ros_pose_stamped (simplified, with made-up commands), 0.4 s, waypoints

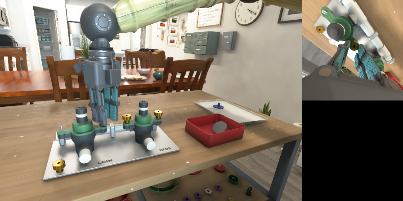R 648 286 918, 0 0 -100, 33 -94 0, 25. Camera 221 424 1105, 79 -53 -31, -55 -83 4
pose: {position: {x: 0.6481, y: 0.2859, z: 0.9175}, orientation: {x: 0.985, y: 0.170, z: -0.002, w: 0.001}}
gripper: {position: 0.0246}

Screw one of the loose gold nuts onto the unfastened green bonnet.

pose: {position: {x: 0.6480, y: 0.2970, z: 0.9163}, orientation: {x: 0.979, y: -0.203, z: -0.004, w: 0.000}}
gripper: {position: 0.0396}
